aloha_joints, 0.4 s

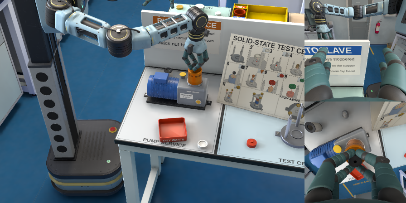R joints 78 34 -73 64 -104 95 -118, 594 -250 999, 0 0 -100, 83 -56 0, 0, tips 19 -7 130, 19 8 130, -19 8 130, -19 -9 130. L joints 24 27 -9 92 116 -95 20, 441 110 1093, -22 -97 -11, -98 22 -1, 112, tips 19 66 131, 19 -66 131, -19 -66 131, -19 66 131. Torso joints 758. Base. Camera 503 -1634 2050, -5 74 -67, 100 3 -5
[0.411, 0.479, -0.158, 1.606, 2.029, -1.658, 0.349, 1.00, 0.019, 0.066, 0.131, 0.019, -0.066, 0.131, -0.019, -0.066, 0.131, -0.019, 0.066, 0.131, 1.357, 0.591, -1.268, 1.114, -1.816, 1.655, -2.060, 0.00, 0.019, -0.007, 0.130, 0.019, 0.008, 0.130, -0.019, 0.008, 0.130, -0.019, -0.009, 0.130, 0.758, 0.000, 0.000, 0.000]

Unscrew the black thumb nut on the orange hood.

[0.411, 0.479, -0.158, 1.605, 2.029, -1.658, 0.348, 1.00, 0.019, 0.066, 0.131, 0.019, -0.066, 0.131, -0.019, -0.066, 0.131, -0.019, 0.066, 0.131, 1.380, 0.601, -1.312, 1.122, -1.784, 1.634, -2.861, 0.28, 0.018, -0.027, 0.132, 0.019, 0.027, 0.131, -0.019, 0.027, 0.131, -0.019, -0.027, 0.131, 0.758, 0.000, 0.000, 0.000]
